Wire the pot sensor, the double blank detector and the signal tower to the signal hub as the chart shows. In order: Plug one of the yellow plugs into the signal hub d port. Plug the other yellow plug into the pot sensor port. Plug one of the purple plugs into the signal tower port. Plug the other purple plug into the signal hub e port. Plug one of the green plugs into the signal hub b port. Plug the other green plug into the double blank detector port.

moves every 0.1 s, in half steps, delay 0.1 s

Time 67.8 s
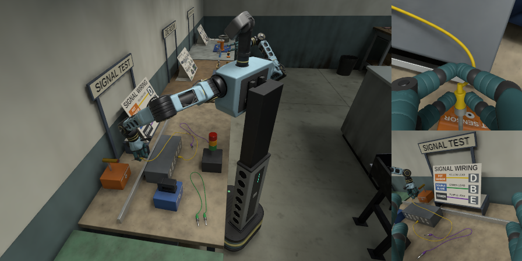C536 R569603651408516464468521592112t519434631i519566631m481566631r481434631e644638614 L424700472520598502507501400000t519505630i519494630m481492630r481516630e468603439

L466590451499532502500
L477586467499522502500
L488578480
L496562491t500489494
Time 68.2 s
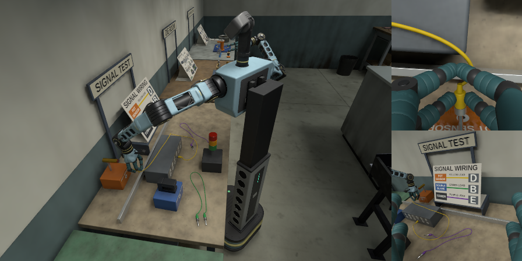C536 R568603651408516464468521592112t519434631i519566631m481566631r481434631e644638614 L417714463521598499488501401000t519505630i519494630m481492630r481516630e463612444

L501544498
L502526501
hold
hold
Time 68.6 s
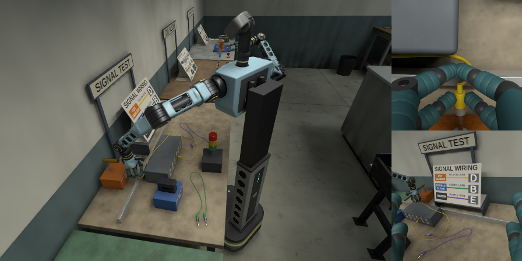C536 R568603651408516464468521592112t519434631i519566631m481566631r481434631e644638614 L417722462521598498486501401000t519505630i519494630m481492630r481516630e461617448

hold
hold
hold
hold
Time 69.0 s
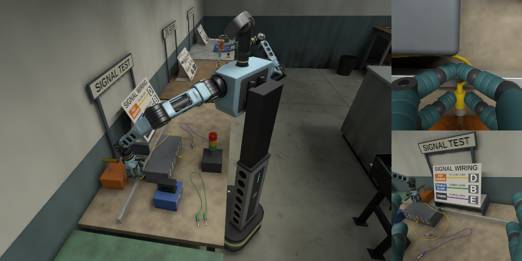C536 R568603651408516464468521592112t519434631i519566631m481566631r481434631e644638614 L417722462520598498486501401000t519505630i519494630m481492630r481516630e461617448

hold
hold
L501500498
L498502499
L496504500
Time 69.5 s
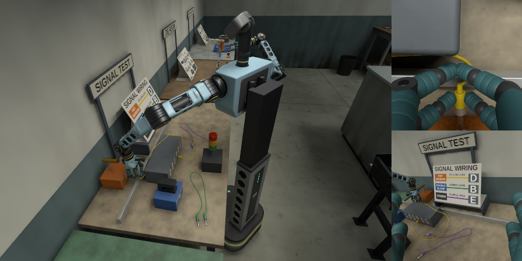C536 R568603651408516464468521592112t519434631i519566631m481566631r481434631e644638614 L417723462520598498486500401000t519505630i519494630m481492630r481516630e461617448

L490504501
L487502502
L487500502
L490500501
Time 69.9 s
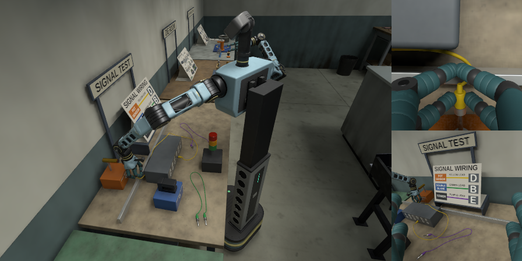C536 R568603651408516464468521592112t519434631i519566631m481566631r481434631e644638614 L415723462520598498485501401000t519505630i519494630m481492630r481516630e460619449

L494500499
hold
hold
hold
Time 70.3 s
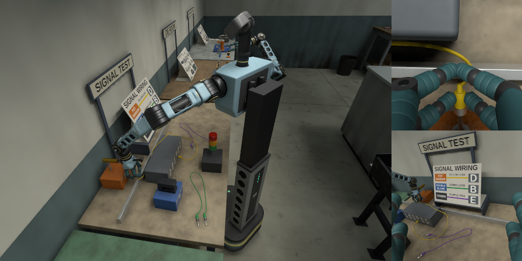C536 R568603651408516464468521592112t519434631i519566631m481566631r481434631e644638614 L414723462520598498486500401000t519505630i519494630m481492630r481516630e459620450

hold
hold
hold
hold
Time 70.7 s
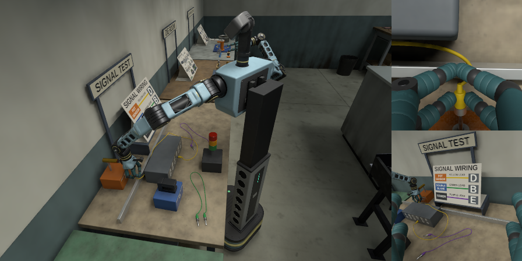C536 R568603651408516464468521592112t519434631i519566631m481566631r481434631e644638614 L414723462520598498486500401000t519505630i519494630m481492630r481516630e459620450

L496500500500498504500t500487493i500521488m500522488r500477489
L488500500501498507500t500485491i500524485m500524485r500474487
L486502501501500510500t500484491m500525485
L483504502501500510500
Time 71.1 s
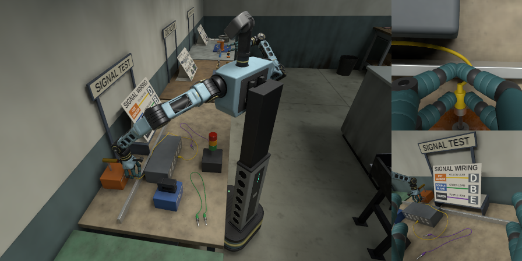C536 R568603651408516464468521592112t519434631i519566631m481566631r481434631e644638614 L413724462519598498486500401000t519505630i519495630m481493630r481516630e459620450

L478506502502500513500
L473504503501500514500
L471504502501500514500
L471502502501500514500
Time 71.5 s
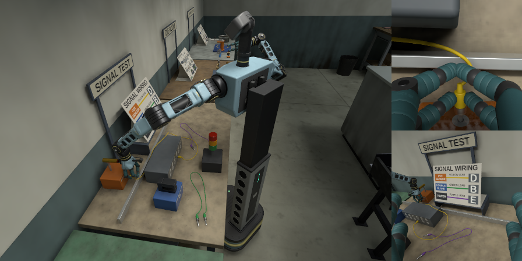C536 R569603651408516464468521592112t519434631i519566631m481566631r481434631e644638614 L410724463513599498486500401000t519504629i519494630m481493630r481516630e459620451

L472502500
L477502501502500508500
hold
L490500501
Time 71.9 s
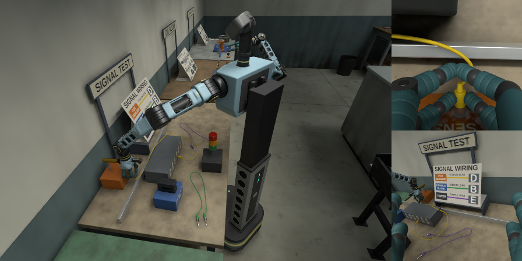C536 R569603651408516464468521592112t519434631i519566631m481566631r481434631e644638614 L407725463508600499486500401000t519504629i519494630m481493630r481516630e459621451

L498500499
L505500498r500474486
L508502498
L513500498
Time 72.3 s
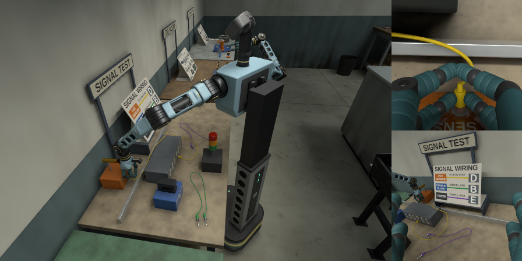C536 R569603651408516464468521592112t519434631i519566631m481566631r481434631e644638614 L407725463506600499486500401000t519504629i519494630m481493630r481516630e460620450

hold
hold
L510500499
hold
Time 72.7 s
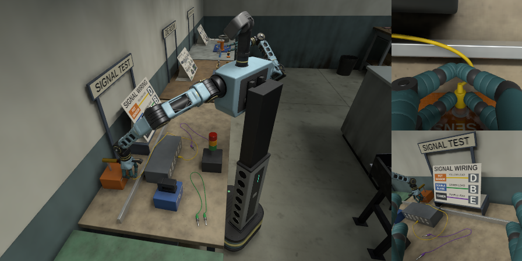C536 R568603651408516464468521592112t519434631i519566631m481566631r481434631e644638614 L407725463506600499486500401000t519504629i519494630m481493630r481515630e460619449

hold
L503498499500500500500
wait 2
L505498498
L503498499
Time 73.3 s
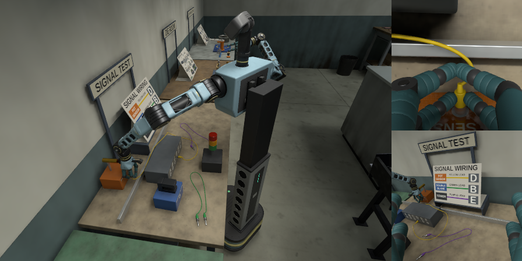C536 R568603651408516464468521592112t519434631i519566631m481566631r481434631e644638614 L407725463505600499486500401000t519504629i519494630m481493630r481515630e460619449

hold
hold
hold
L503498499
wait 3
Lr500474487
Lt500491495i500517490m500517490r500480491
Lt500504499i500500497m500501497r500493497
Lt500515502i500487501m500488501r500504501
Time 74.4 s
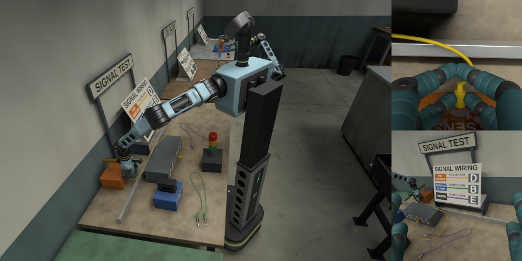C536 R568603651408516464468521592112t519434631i519566631m481566631r481434631e644638614 L407725463506600499486500401000t519505630i519495630m481493630r481516630e460619449

Lt500515502i500484502m500486502r500506501
Li500487502m500486502r500506501
Lt500506501m500493501
Lt500504500m500498500
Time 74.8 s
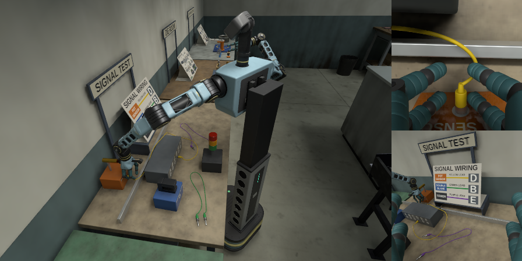C536 R569603651408516464468521592112t519434631i519566631m481566631r481434631e644638614 L407724463506600499486500401022t518519631i519481631m481479631r481521631e460619449

Lt500504500r500501500
L509494496r500499500
L514484496r500499500
L521466496
L522446498499500502500t500499500
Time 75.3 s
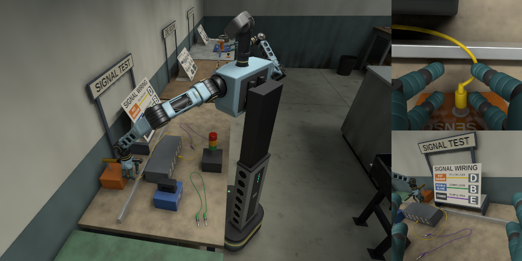C536 R568603651408516464468521592112t519434631i519566631m481566631r481434631e644638614 L408724463505600499486500401027t518523631i519479631m481478631r481521631e460618448

L523420497498500508500
L523400499497500517500
L528390507497494526500t500499500
L536390522497486533500
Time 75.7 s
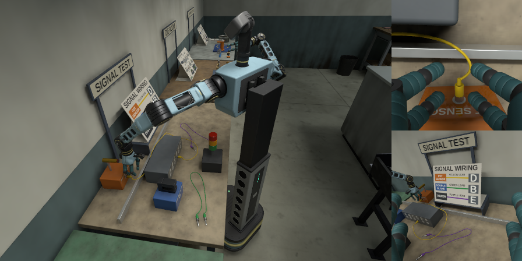C536 R568603651408516464468521592112t519434631i519566631m481566631r481434631e644638614 L411713462501600498486498401026t518522631i519479631m481478631r481521631e465608442

L554408547502470533500
L571432574509454528500
L588460600517436519500
L601478619524424511500e514492492
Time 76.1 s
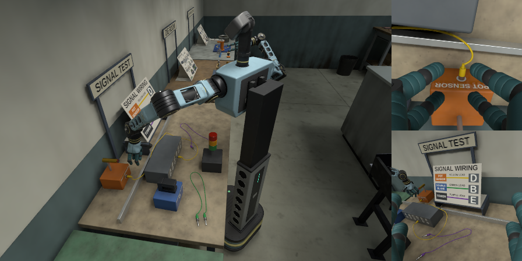C536 R569603651408516464468521592112t519434631i519566631m481566631r481434631e644638614 L418698468484599496500496400026t518521631i519479631m481478631r481521631e474594436

L608490630528416504500e500512496
L611496634531414502500e486526504
L611498634532414500500e476540510
L609496633533412498500
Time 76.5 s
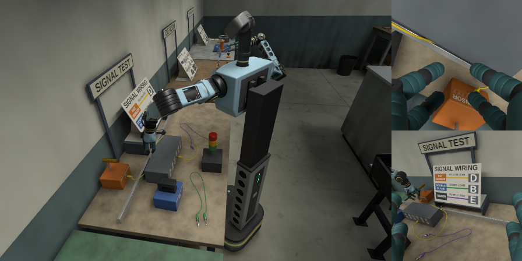C536 R569603651408516464468521592112t519434631i519566631m481566631r481434631e644638614 L434695488480598501541509409026t518521631i519479631m481478631r481521631e475594435

L607496632532412495500
L605494631532412495500
L595494632533414494500
L582494636534414492500
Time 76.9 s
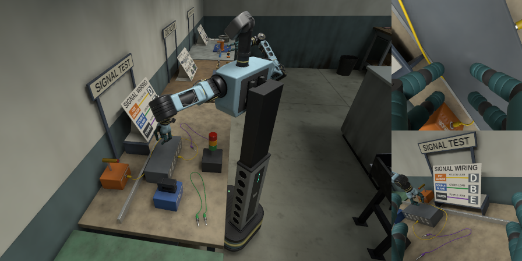C536 R569603651408516464468521592112t519434631i519566631m481566631r481434631e644638614 L450695509479597507578521441026t518521631i519479631m481478631r481521631e468603439

L560494642535414487500
L541494647536414486500
L522492652535416483500
L509494654536418481500
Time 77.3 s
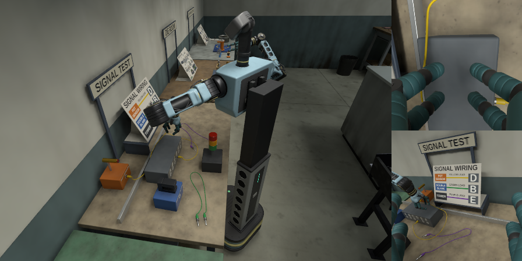C536 R569603651408516464468521592112t519434631i519566631m481566631r481434631e644638614 L461694532479597515596523487026t518521631i519479631m481478631r481521631e458618452

L505504654534426480500e474572619
L503518653531436481500
L503538649527454485500
L505556645522470489500
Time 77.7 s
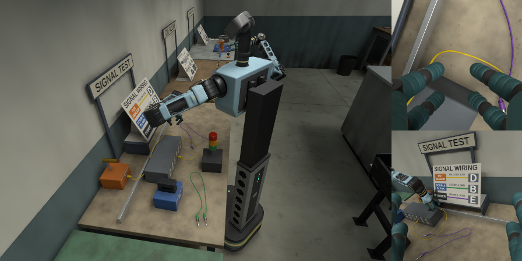C536 R569603651408516464468521592112t519434631i519566631m481566631r481434631e644638614 L462695557481595523594512531026t518521631i519479631m481478631r481521631e453630471

L507568635517484494500
L507572619514492496500
L506560591513498498500
L504546562
